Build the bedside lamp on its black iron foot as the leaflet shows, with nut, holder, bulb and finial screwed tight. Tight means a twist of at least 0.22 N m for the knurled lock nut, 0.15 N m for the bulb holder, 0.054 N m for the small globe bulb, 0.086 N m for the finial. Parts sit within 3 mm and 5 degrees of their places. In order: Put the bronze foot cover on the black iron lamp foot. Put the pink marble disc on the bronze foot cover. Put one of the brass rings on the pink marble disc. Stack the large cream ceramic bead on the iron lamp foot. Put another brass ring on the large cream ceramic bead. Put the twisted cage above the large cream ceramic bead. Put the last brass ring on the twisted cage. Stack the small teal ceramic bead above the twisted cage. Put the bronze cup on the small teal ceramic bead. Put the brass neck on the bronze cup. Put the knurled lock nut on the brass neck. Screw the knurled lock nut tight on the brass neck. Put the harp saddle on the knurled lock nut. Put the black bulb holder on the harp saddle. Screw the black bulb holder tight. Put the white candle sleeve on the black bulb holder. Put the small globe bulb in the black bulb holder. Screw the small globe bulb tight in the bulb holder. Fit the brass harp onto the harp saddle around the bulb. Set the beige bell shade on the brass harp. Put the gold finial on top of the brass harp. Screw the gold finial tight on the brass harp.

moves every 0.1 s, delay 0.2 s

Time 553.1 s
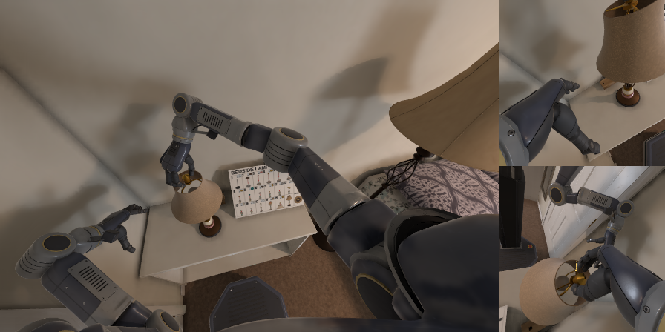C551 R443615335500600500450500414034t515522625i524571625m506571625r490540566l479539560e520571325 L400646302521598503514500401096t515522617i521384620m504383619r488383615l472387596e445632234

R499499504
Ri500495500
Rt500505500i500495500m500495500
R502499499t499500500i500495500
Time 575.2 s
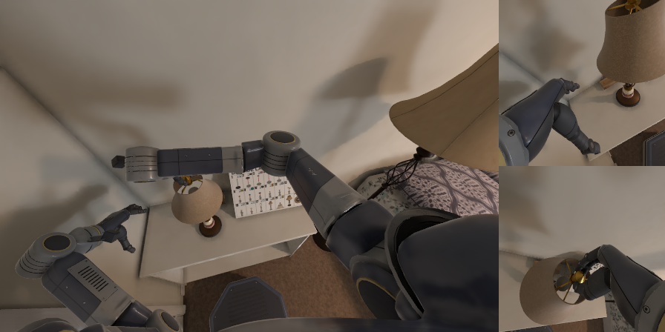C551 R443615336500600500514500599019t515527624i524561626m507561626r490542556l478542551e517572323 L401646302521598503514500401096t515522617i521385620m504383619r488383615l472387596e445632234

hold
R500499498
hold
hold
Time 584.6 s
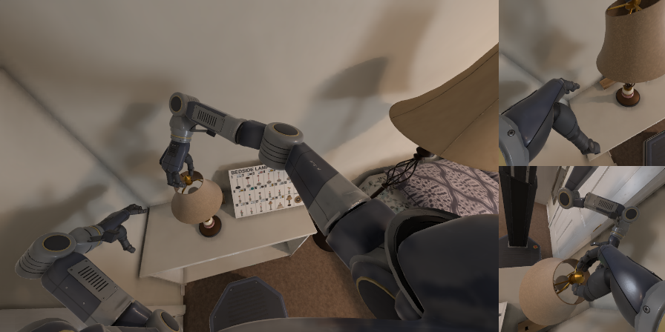C551 R443615335500600500459500409034t515522624i524571625m507572626r490540566l479539560e516567324 L401646302521598503514500401096t515522617i521385620m504383619r488383615l472387596e445632234

R502500499 Li500496497
R503500500i500495500m500494500 Li500496497
R503499500t500504500i500495500m500495500 Li500496497
Rt500499500i500495500m500495500 Li500496497
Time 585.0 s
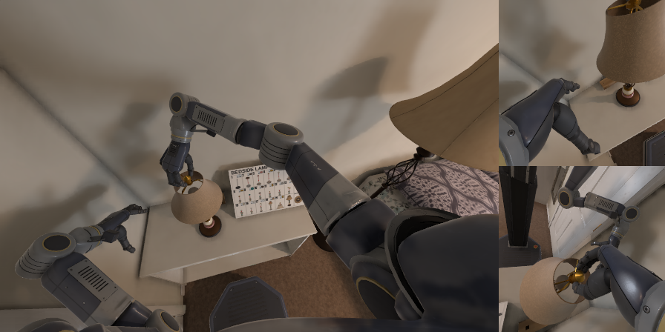C551 R443615335500600500459500409026t515526624i524567625m507567625r490540566l479539560e517567324 L401646302521598503514500401096t515522617i521385620m504383619r488383615l472387596e445632234

Ri500495500m500495500 Li500496497
Rt500501500i500499500m500499500 Li500496497
Rt501512498i499497499m500498499r500500499l500501499 Li500496497
Rt502520495i499494498m499496497r500500497l500500498 Li501496497
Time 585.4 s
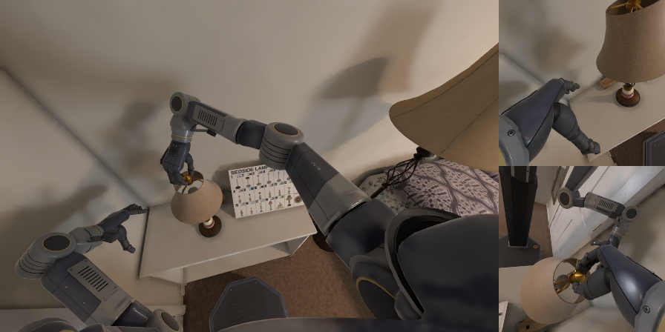C551 R443615336500600500459500409022t515525625i524562626m507562626r490540566l479539560e517567324 L400646302521598503514500401096t515522617i521385620m504383619r488383615l472387596e445632234

Rt502522493i499490497m499492496l501500497 Li501497497
R502500499500503500500t502519494i499489496m499491496r500500497l501500497 Li501497497
R501500499500517500500t502519494i498488496m500490496r500500497 Li500497497
R501499498500530500500r500500497l501500497 Li500496497
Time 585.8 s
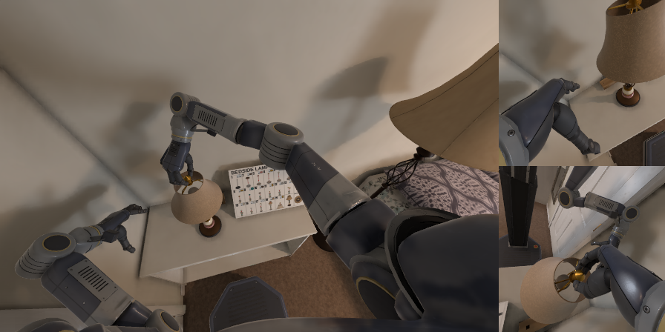C551 R443615336500600500458500409018t515530624i524564626m506562625r490540563l479539557e517567324 L400646302521598503514500401096t515522617i521385620m504383619r488383615l472387596e445632234

R502499498500535501500t502520494r500500497l500500498e543511510 Li500496497
R502499498500533501500 Li500496497
R501499498500526500500r500501497l500501498 Li500496497
R500499498500520500500 Li500496497
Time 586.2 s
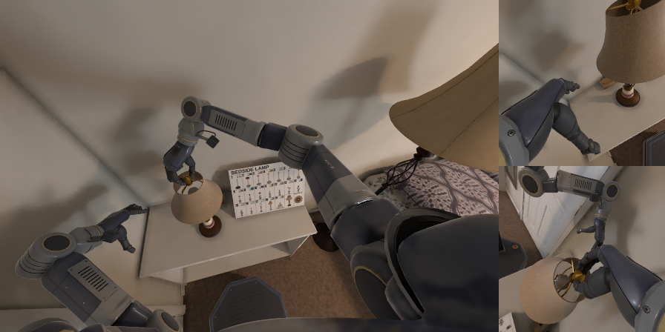C551 R443615336500600500424500435018t515530624i524563625m506562625r491540560l479539554e530571328 L400646302521598503514500401096t515522617i521385620m504383619r488383615l472387596e445632234

R500499498500517500500 Li500496497
R500499498500517501500r499501499l500501499e514498502
R501500499500517501500
R502500499500515500500
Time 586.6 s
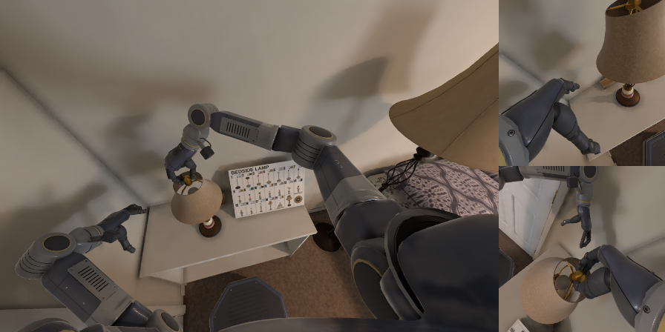C551 R443615335500600500408500462018t515529624i524563625m506562625r491541557l479540552e539573329 L400646302521598503514500401096t515522617i521385620m504383619r488383615l472387596e445632234

R501500498500508500500r500501499l500501499
hold
hold
R500500499500508500500
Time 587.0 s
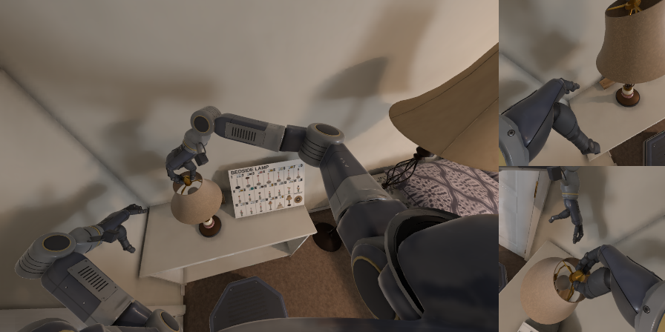C551 R443615335500600500402500478018t515530624i524563625m506562625r490542557l478541551e543571330 L400646302521598503514500401096t515522617i521385620m504383619r488383615l472387596e444632234

R501500499500517500500
R501500499500519500500e507490502
R501500499500519500500
R501500499500519500500
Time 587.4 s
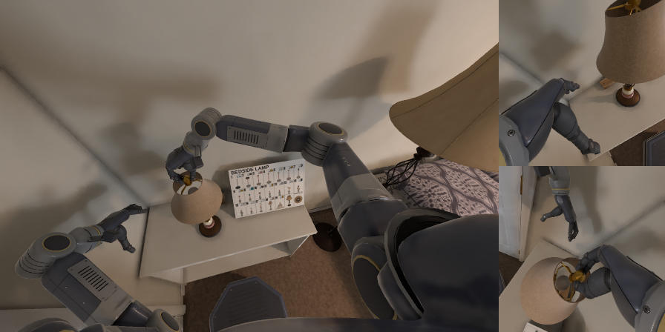C551 R443615335500600500400500494018t515530624i524563625m506562625r490542556l478542551e545571330 L400646302521598503514500401096t515522617i521385620m504383619r488383615l472387596e445632234

R501500499500518500500
R500500499501511500500
hold
hold
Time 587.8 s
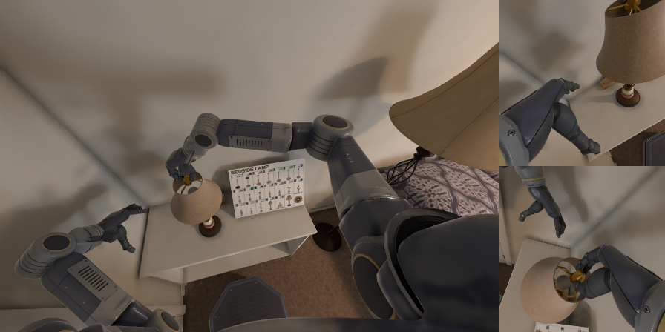C551 R443615336500600500402500521018t515530624i524563625m506562625r490542556l478542551e547566330 L400646302521598503514500401096t515522617i521385620m504383619r488383615l472387596e445632234

Rt504520493i498488496m499491497r500501499
R501499499500501500500
R501499499500507500500
R501500499500514501500
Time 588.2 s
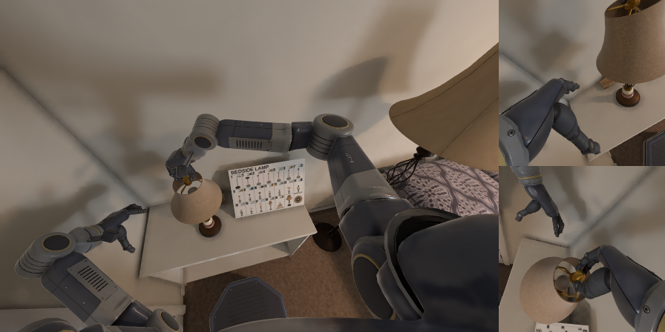C551 R443615336500600500402500522018t515530624i524563625m506562625r490542556l478542551e546566330 L400646302521598503514500401096t515522617i521385620m504383619r488383615l472387596e445632234

R501500498500517501500
R501499498500516500500e496492501
R500499499500510500500 Le499499500
hold
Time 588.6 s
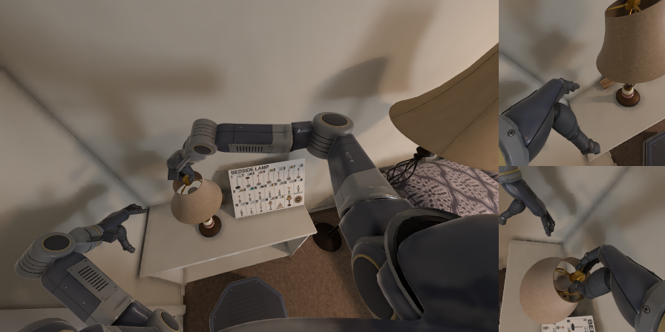C551 R443615336500600500409500541017t515529624i524563625m506561625r490543556l478542551e546565331 L400646302521598503514500401096t515522617i521385620m504383619r488383615l472387596e445632234

hold
hold
R502500499500507500500
R502500499500515500500
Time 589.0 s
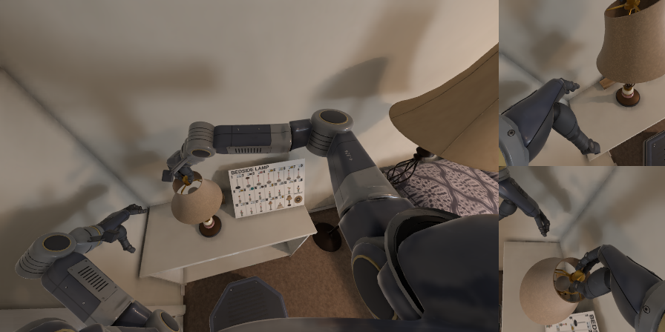C551 R443615336500600500411500546017t515530624i524563625m506561625r490543556l478542551e545563331 L400646302521598503514500401096t515522617i521385620m504383619r488383615l472387596e445632234

R501499498500517500500
R500499498500516500500
R500499499500510500500
hold
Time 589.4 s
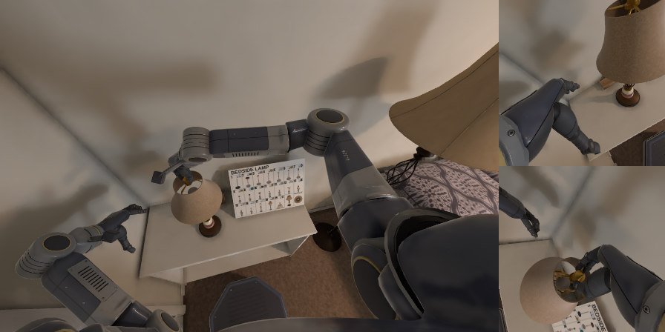C551 R443615336500600500423500563017t515530624i524563625m506561625r490543556l478542551e543562331 L400646302521598503514500401096t515522617i521385620m504383619r488383615l472387596e445632234

hold
R501499498500506500500
R501499498500512500500
R501500498500513500500
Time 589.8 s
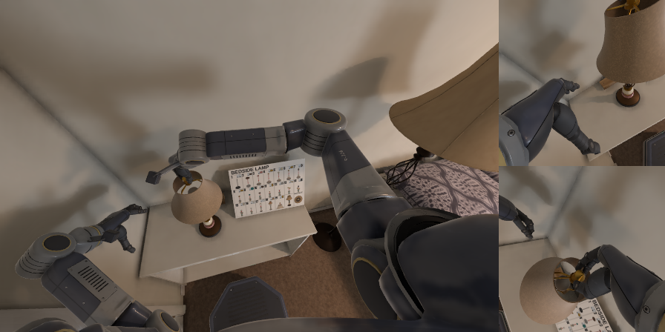C551 R443615336500600500427500569017t515530624i524563625m506561625r490543556l478542551e541562331 L400646302521598503514500401096t515522617i521385620m504383619r488383615l472387596e445632234

R501500499501512500500
R501499499501508499500
hold
hold
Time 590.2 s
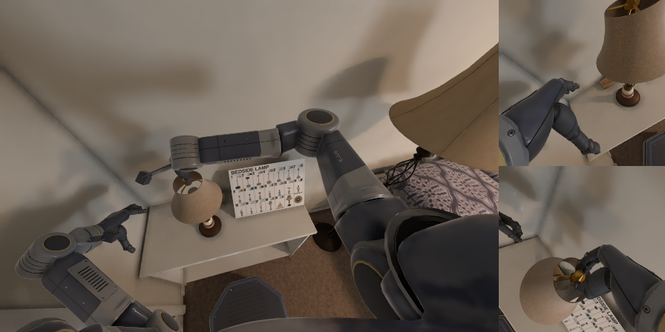C551 R443615336500600500441500581017t514530624i524563625m505561625r490543556l478542551e537562330 L400646302521598503514500401096t515522617i521385620m504383619r488383615l472387596e445632234

hold
R501499499500506500500e494497499
R501499499500512500500 Le499500501
R501499499500514501500
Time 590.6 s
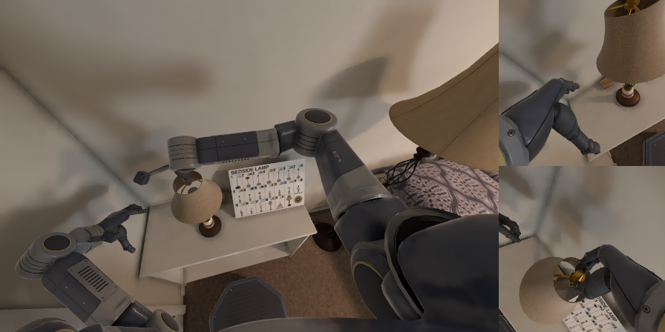C551 R443615336500600500442500581017t514530624i525563625m505561625r490543556l478542551e536562330 L400646302521598503514500401096t515522617i521385620m504383619r488383615l472387596e445632234

R501499498500513500500e488499498
R501499499500508500500i497487496m501491496
hold
hold
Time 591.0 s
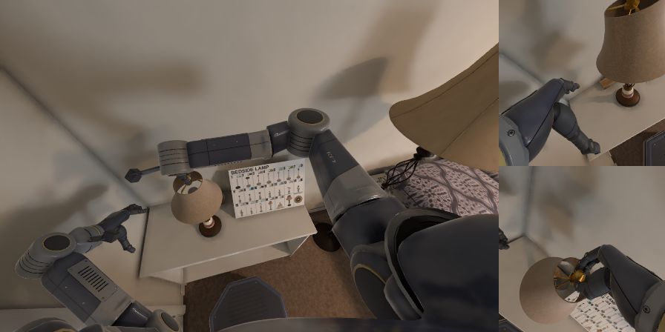C551 R443615336500600500459500591017t513530624i525563625m505562625r490543556l478542551e532562329 L400646302521598503514500401096t515522617i521385620m504383619r488383615l472387596e445632234

Rt507520494
R501499498500502500500
R501499498500510500500
R501499499500517500500
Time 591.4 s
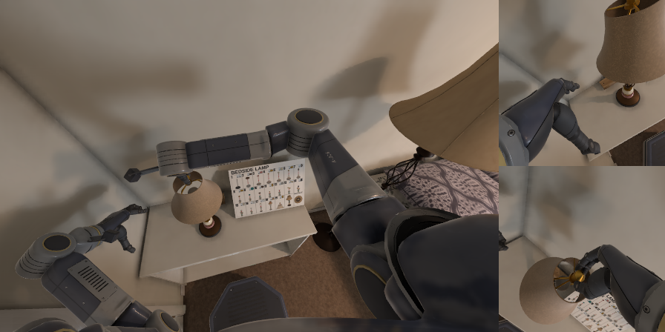C551 R443615336500600500460500592017t514529624i524562626m507562625r490543556l478542551e531561329 L400646302521598503514500401096t515522617i521385620m504383619r488383615l472387596e445632234

R501499499500512500500
R501499499500505500500
hold
hold
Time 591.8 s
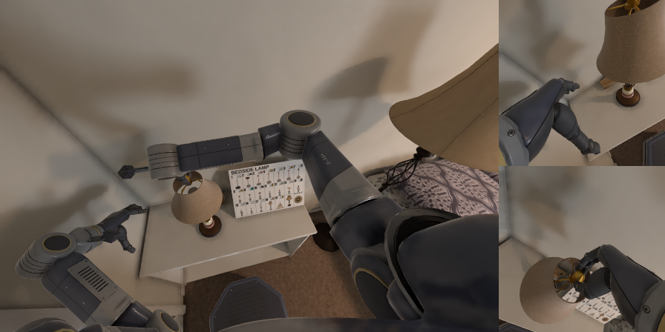C551 R443615336500600500476500597018t513529624i524562626m507562625r490543556l478542551e527562328 L401646302521598503514500401096t515522617i521385620m504383619r488383615l472387596e445632234

Rt508521493
hold
R501499499500505500500e495496499
R501499499500515500500
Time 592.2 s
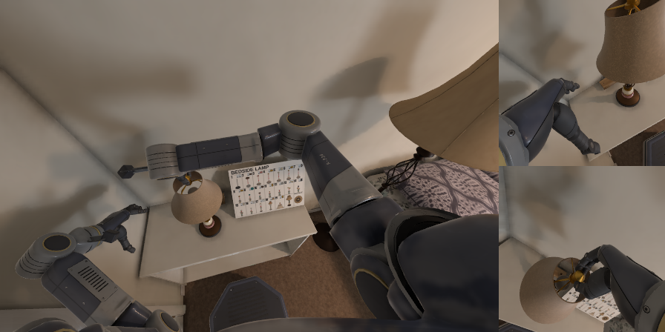C551 R443615336500600500477500597017t513529624i524562626m507562625r490543556l478542551e526562328 L400646302521598503514500401096t515522617i521385620m504383619r488383615l472387596e445632234

R501499499500516500500t509521493
R501499498500508500500
hold
hold
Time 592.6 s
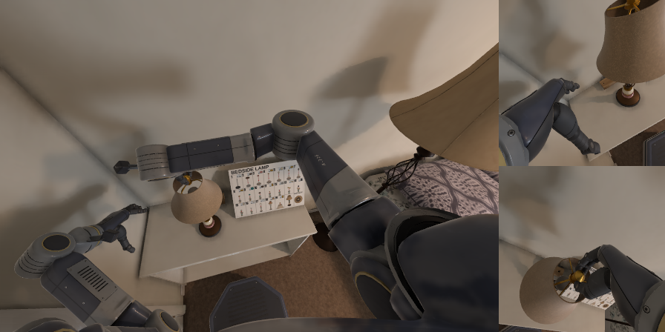C551 R443615336500600500492500600017t513529624i524562626m507562625r490543556l478542551e522561327 L400646302521598503514500401096t515522617i521384620m504383619r488383615l472387596e445632234

hold
Rt511521493i497487495
Rt506511497i498494498m499496498
Rt499500500i500500501m500499500
Rt500498500i500501500m500501500
Rt500497500i500502500m501503500
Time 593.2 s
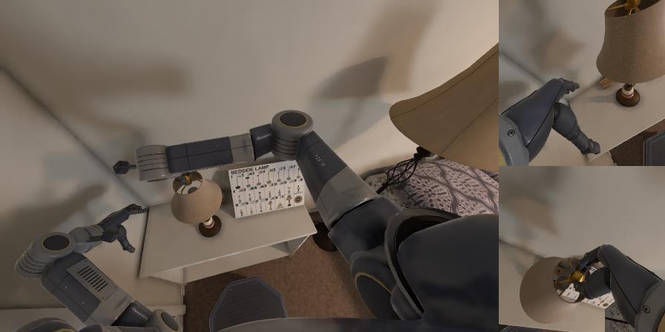C551 R443615336500600500493500600018t514529624i524562625m507562625r490543556l478542551e522561327 L400646302521598503514500401096t515522617i521384620m504383619r488383615l472387596e445632234

R501500499500491500500t501497500i500504499m500504500
R501500499500474500500t501494500i500509500m500509500r500499502l500499501e523497507
R501500499500462500500t501496500i499507500r500498506l501497503
R502499499500458500500t501498500r500499504l501498505
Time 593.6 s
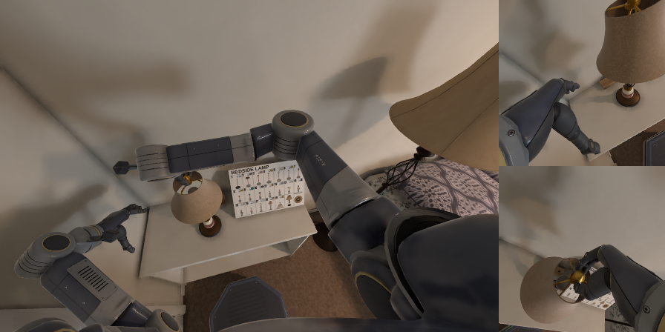C551 R443615336500600500488500599024t513526624i525565626m507565625r490543556l478542551e523561327 L401646302521598503514500401096t515522617i521384620m504383619r488383615l472387596e445632234

R502499499500457501500t501500500m499501500r500497504l500499503e537504505
R502499499500457501500t501500500r500499505l500500502 Le499500501
R501499499500466501500l500500502
R500499500500484501500
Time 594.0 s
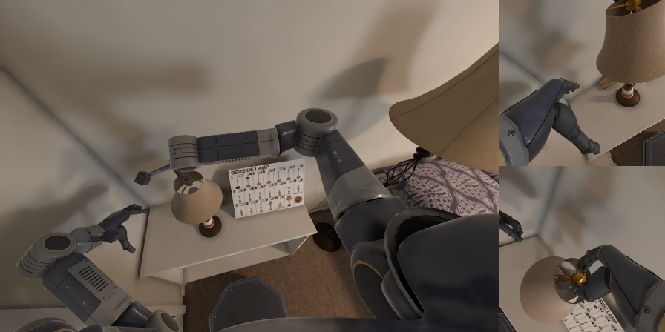C551 R443616336501600500440501580035t514522624i524572626m507572625r490541560l479539555e538562330 L400646302521598503514500401096t515522617i521384620m504383619r488383615l472387596e445632234

Rr500500502l500500502
Rr500500501l500500502
hold
Rl500500502
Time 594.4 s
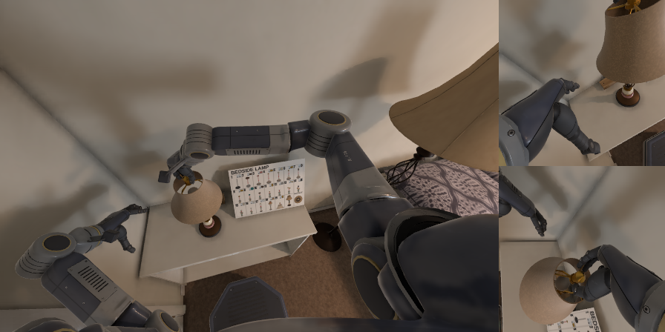C551 R443615336500600500414500551034t515522624i524572626m506572625r490540565l478539557e544563331 L400646302521598503514500401096t515522617i521384620m504383619r488383615l472387596e445632234

hold
R502500499
Rl501500500
hold
hold
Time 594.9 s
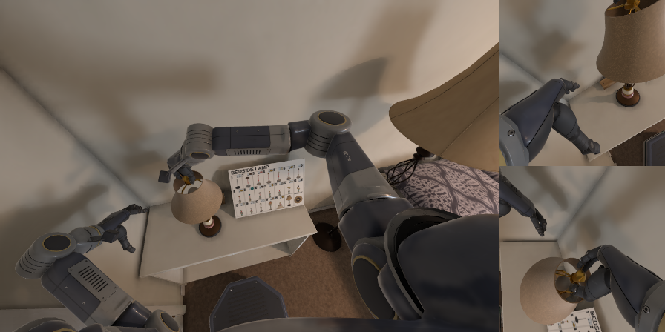C551 R443616336500600500414500551034t515522624i524572626m506572625r490540566l478539560e544564331 L400646302521598503514500401096t515522617i521384620m504383619r488383615l472387596e445632234

Rt500505500i500494500m500495500
R502500499
Ri500494500m500495500
Rt500504500i500493500m500495500
Rt500504500i500494500m500495500 Li500498498
R501499499i500493499m500495500 Li500498498
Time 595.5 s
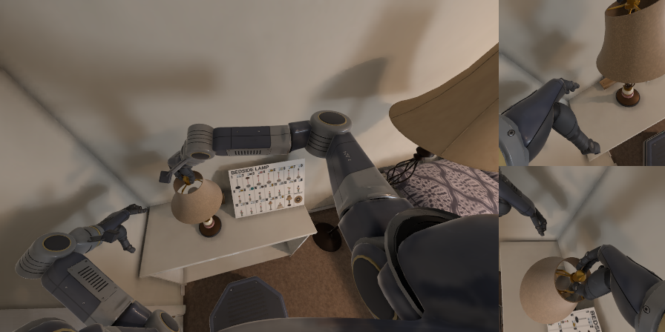C551 R443616336500600500414500551026t515526624i524567626m506567625r490540566l479539559e545564331 L400646302521598503514500401096t515522617i521384620m504383619r488383615l472387596e445632234

Rt500501500i500497499m500499500
Rt501512497i499493498m500495498r500501499l500500499
Rt503524492i498488496m500490495r500500497l500500497 Li501496497
Rt504533487i497484494m499486493 Li501496497
